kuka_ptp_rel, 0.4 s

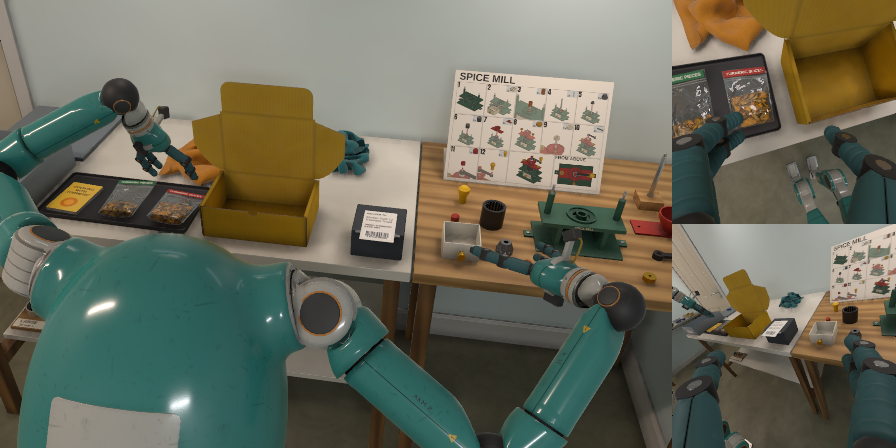R joints -12 50 87 103 -47 87 -120, 282 -542 1026, 80 55 -26, 49 -83 -27, 126, tips 0 -75 146, 12 74 147, -12 74 147. L joints 96 73 -33 116 -93 95 -42, 529 182 970, 37 -21 -91, -30 -95 10, 89, tips 0 54 145, 12 -52 147, -12 -52 147. Torso joints 346. Base. Camera -647 -346 1702, 81 11 -57, 15 -99 3

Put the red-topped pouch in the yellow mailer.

L: PTP_REL {A1 -1.25, A2 -0.62, A3 -6.47, A4 -2.90, A5 -9.99, A6 2.88, A7 5.79}
